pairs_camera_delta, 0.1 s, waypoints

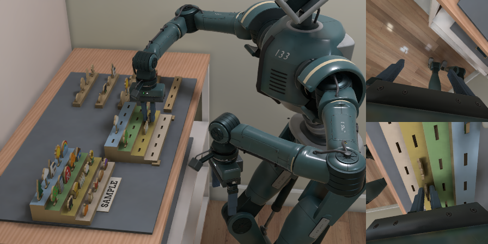R -113 -16 2046, 3 85 53, -99 -6 15, 15. L 105 191 1575, 2 85 53, -29 -50 82, 110. Base. Camera 1129, -2 -85 -53

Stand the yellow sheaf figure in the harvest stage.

R: position x=-2 y=-29 z=-13 rotation rx=+0.1 ry=+5.2 rz=+3.2 | L: position x=-1 y=+0 z=+0 | base forward=+0 left=+1 turn_left=+0.0
